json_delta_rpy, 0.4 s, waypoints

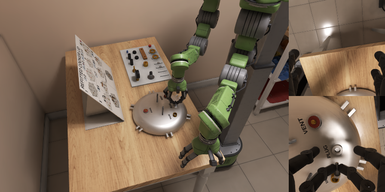R 350 158 863, -1 -3 -100, -99 16 0, 59, tips 18 -37 147, 18 37 146, -18 8 147, -18 -8 146. L 356 552 938, 0 -1 -100, 100 -8 0, 126, tips 18 74 147, 18 -74 147, -18 -74 147, -18 74 147. Base. Camera 613 937 1730, -8 -69 -72, -99 15 -3

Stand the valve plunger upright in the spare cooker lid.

{"right": {"position": {"x": 11.4, "y": 10.1, "z": 20.5}, "rotation": {"roll": -0.2, "pitch": 0.0, "yaw": 31.1}, "grip": 0.47, "index": {"index_x": 0.0, "index_y": -0.3, "index_z": 0.2}, "middle": {"middle_x": 0.0, "middle_y": -15.6, "middle_z": -7.7}, "ring": {"ring_x": 0.0, "ring_y": 15.7, "ring_z": -7.7}}, "left": {"position": {"x": 0.1, "y": 0.2, "z": -0.2}}, "base": {"forward": 0.0, "left": -0.1, "turn_left": 0.0}}
